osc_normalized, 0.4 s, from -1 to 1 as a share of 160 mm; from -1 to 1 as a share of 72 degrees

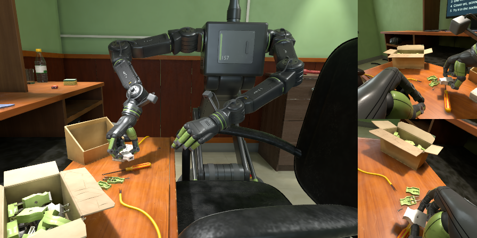R 492 -437 47, 21 21 -95, 68 -73 -1, 13, tips 18 27 107, 18 65 108, 6 45 64, -10 42 57, -22 42 52. L 495 -282 90, -14 -67 -73, -81 51 -31, 0, tips 14 -37 124, 18 -48 125, 6 -44 68, -10 -41 61, -21 -40 55. Camera 1155 -299 342, -97 4 -24, 4 100 1

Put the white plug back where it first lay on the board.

[0.191, -0.294, -0.032, -0.002, -0.001, -0.212, 1.00, 0.000, 0.000, 0.000, 0.000, 0.000, 0.000, 0.000, 0.000, 0.000, 0.000, 0.000, 0.000, 0.000, 0.000, 0.000, 0.000, 0.000, 0.000, 0.000, 0.000, 0.000, 1.00, 0.000, 0.000, 0.000, 0.000, 0.000, 0.000, 0.000, 0.000, 0.000, 0.000, 0.000, 0.000, 0.000, 0.000, 0.000]
